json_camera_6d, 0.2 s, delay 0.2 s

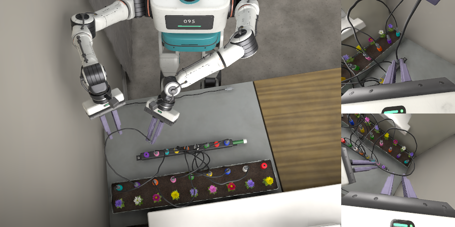R -206 70 1038, 10 73 67, -84 43 -33, 27. L -81 107 1175, -33 81 49, -84 -48 23, 14. Base. Camera 2081, -6 -34 -94
{"right": {"position": [-0.206, 0.070, 1.038], "rotation": [0.530, 0.532, -0.660, -0.841, 0.426, -0.333], "gripper": 0.027}, "left": {"position": [-0.081, 0.107, 1.175], "rotation": [-0.425, 0.337, -0.840, -0.844, -0.483, 0.233], "gripper": 0.014}, "base": [0.000, 0.000, 0.000]}

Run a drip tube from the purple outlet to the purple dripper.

{"right": {"position": [-0.217, 0.042, 1.040], "rotation": [0.659, 0.544, -0.520, -0.751, 0.508, -0.421], "gripper": 0.027}, "left": {"position": [-0.103, 0.155, 1.218], "rotation": [-0.424, 0.331, -0.843, -0.844, -0.484, 0.234], "gripper": 0.000}, "base": [0.000, 0.000, 0.000]}
